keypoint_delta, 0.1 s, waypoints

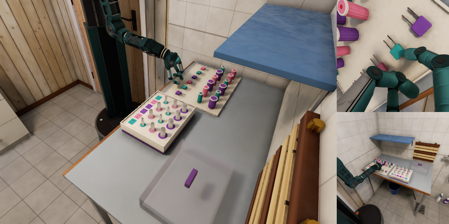R 97 566 875, 52 82 -24, -75 57 34, 41, tips 0 28 107, 25 15 152, -25 15 152. Base. Camera 1468, 3 68 73, 100 -4 0

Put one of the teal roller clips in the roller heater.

R512521493498503502504498498t500500496i500500500m500500500
